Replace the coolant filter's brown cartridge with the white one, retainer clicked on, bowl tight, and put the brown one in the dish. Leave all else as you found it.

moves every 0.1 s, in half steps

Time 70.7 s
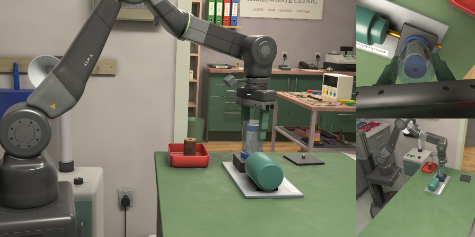C512 R551562519500600500456500590058e466466508

R494498499498604500500
R494498499498604500500
R494498499498604500500
R494498499500604500500
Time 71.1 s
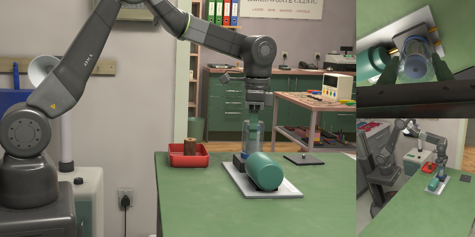C512 R551562518500600500531500595058e466466507

R494498501500604500500
R494498501500604500500
R496498501500604500500
R496498501500604500500
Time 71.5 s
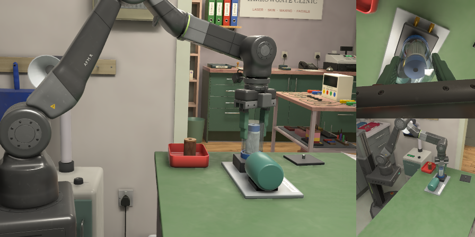C512 R551562518500600500589500546058e466466508

R496498501500604500500
R496500501500602500500
R496502501500596500500
R496502501500590500500
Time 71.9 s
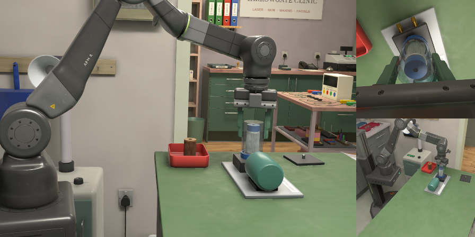C512 R550562518500600500596500474058e466466508

R498504502500576500500
R498506502500564500500
R498506502500552500500
R498508502500542500500
